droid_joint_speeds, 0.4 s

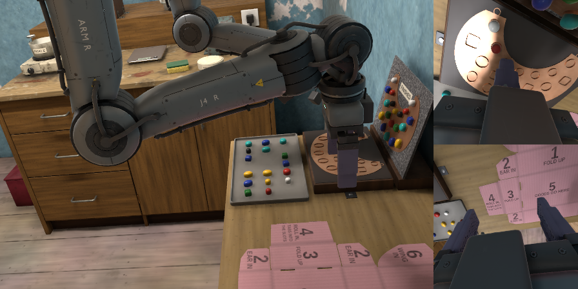R joints -10 4 -15 115 5 -104 10, 359 -172 201, 0 0 -100, 0 -100 0, 94. L joints 2 -1 -10 78 0 -80 25, 434 174 56, 1 0 -100, 26 -97 0, 0. Torso joints 727. Base. Camera 247 -813 609, -13 87 -48, 99 7 -13

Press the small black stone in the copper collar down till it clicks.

[0.00, 0.00, 0.00, 0.01, 0.00, -0.01, 0.00, 0.00, -0.01, 0.00, 0.00, -0.03, 0.00, 0.04, 0.00, 1.00, -0.002, 0.000, 0.000, 0.000]
